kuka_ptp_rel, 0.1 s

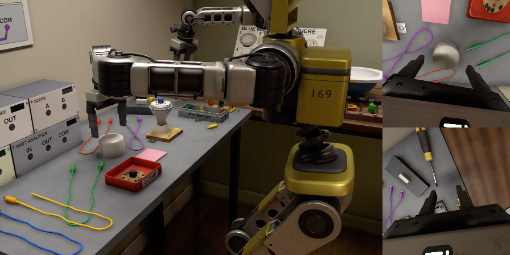R joints 124 67 -121 92 -87 79 43, 488 -417 154, 23 -8 -97, -35 -94 -1, 48. L joints 93 22 -94 77 -86 88 -139, 513 92 85, 0 0 -100, 25 97 0, 102. Torso joints 336. Base. Camera -81 1010 496, 32 -87 -36, -94 -34 -1

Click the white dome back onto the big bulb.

; hold
